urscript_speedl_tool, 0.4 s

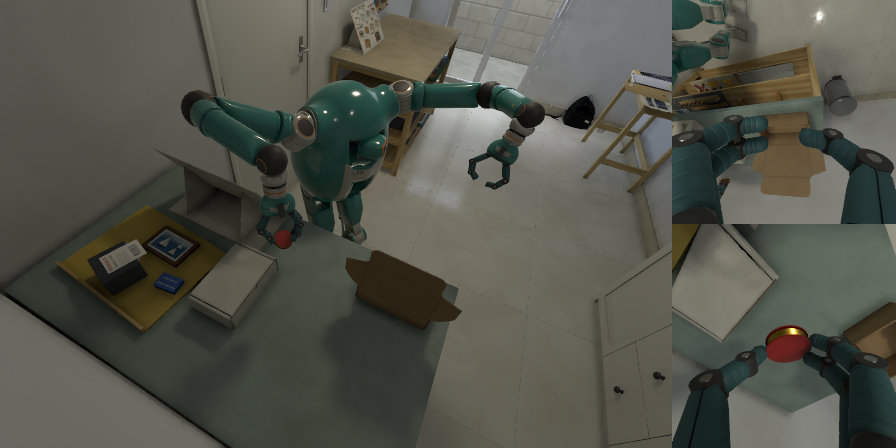R -101 689 545, 6 99 -16, 92 1 38, 42, tips 0 -27 145, 12 35 147, -12 29 147. L 519 655 779, -34 91 -26, 73 7 -68, 30, tips 0 24 129, 12 -23 131, -12 -23 131. Base. Camera 1794, 5 75 66, 100 -7 0

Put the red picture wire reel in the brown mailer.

speedl(in_tool([-0.019, 0.275, -0.014, -0.14, 0.06, -0.75]), a=5) # right
rq_move(200) # right
set_thumb([0.000, 0.000, 0.000]) # right
set_index([0.000, 0.000, 0.000]) # right
set_middle([0.000, 0.000, 0.000]) # right
speedl(in_tool([0.000, 0.000, 0.000, 0.00, 0.00, 0.00]), a=5) # left
rq_move(194) # left
set_thumb([0.000, 0.000, 0.000]) # left
set_index([0.000, 0.000, 0.000]) # left
set_middle([0.000, 0.000, 0.000]) # left
set_base([0.000, 0.000, 0.000])
